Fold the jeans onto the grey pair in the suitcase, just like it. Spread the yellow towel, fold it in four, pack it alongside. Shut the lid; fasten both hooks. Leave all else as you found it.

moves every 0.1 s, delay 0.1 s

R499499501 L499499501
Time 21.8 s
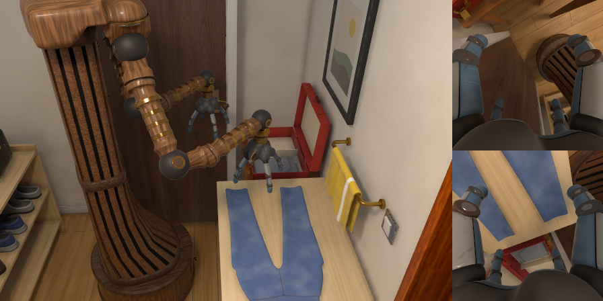C536 R531775588500600500463500593195t500390679i609500679m500609679r391500679e449712524 L471785706500600500537500407195t500610679i610500679m500390679r390500679e392719639

Le497504505
R498499500 Le491511513
L498500500e487515519
L498500500e487515521
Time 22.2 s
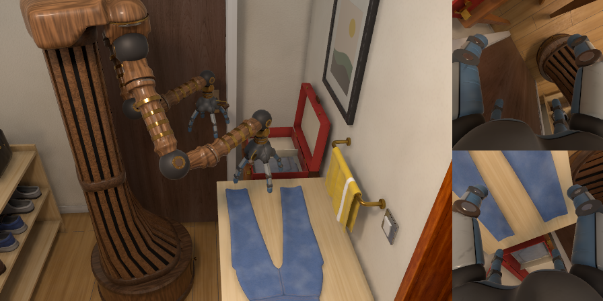C536 R531775587500600500463500593195t500390679i609500679m500609679r391500679e449712524 L471785706500600500537501407195t500610679i610500679m500390679r390500679e390721642

Le488514521
Le489513522
Le490513523
Le491512523
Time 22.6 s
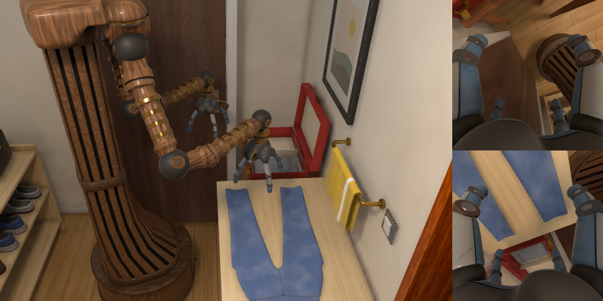C536 R531775587500600500463500593195t500390679i609500679m500609679r391500679e449712524 L471785706500600501537501407195t500610679i610500679m500390679r390500679e384727651

Le491511523
Le491510524
Le492510524
Le493509524
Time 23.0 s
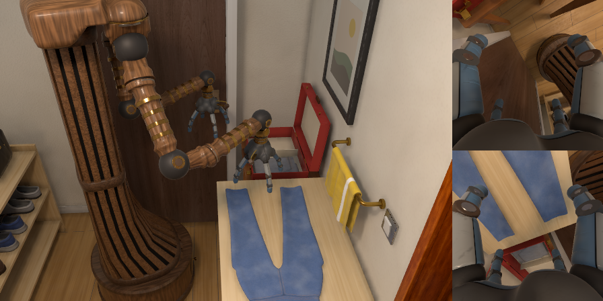C536 R531775587500600500463500593195t500390679i609500679m500609679r391500679e449712524 L471785706500600501537501407195t500610679i610500679m500390679r390500679e379732661

Le493508524
Le494507524
Le495507524
Le495506524
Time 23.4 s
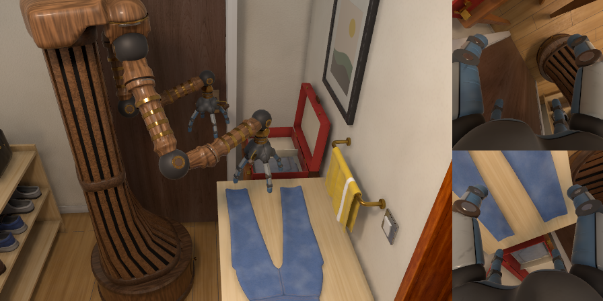C536 R531775587500600500463500593195t500390679i609500679m500609679r391500679e449712524 L471785706500600501537501407195t500610679i610500679m500390679r390500679e375736671

Le496505523
Le497504522
Le497504520
Le498503519
